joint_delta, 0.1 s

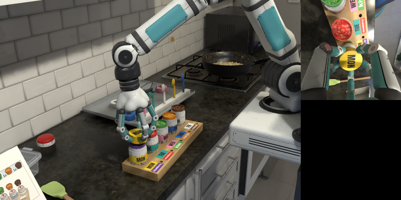R joints -45 21 103 5 61 -74, 399 372 129, -11 -1 -99, -45 89 4, 53, tips 0 -34 146, 33 -11 146, 20 28 146, -20 28 146, -33 -11 146. Torso joints 701. Base. Camera -153 1090 616, 53 -76 -38, -83 -56 -4

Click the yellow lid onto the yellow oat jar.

R499497505499493501485t500512495i482506493m489485493r510485493l518506492 B500500500
